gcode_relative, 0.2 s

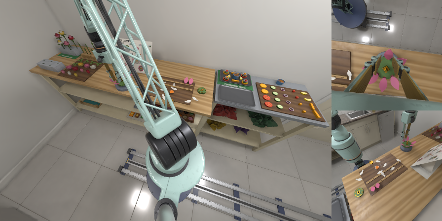R 645 -464 132, -4 2 -100, 100 0 -4, 45. Base. Camera 3 141 745, 18 -55 -81, -95 -31 0

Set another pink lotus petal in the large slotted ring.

G91 G1 X-30.0 Y-18.5 Z14.6 A0.0 B0.3 C-3.4 S44.7
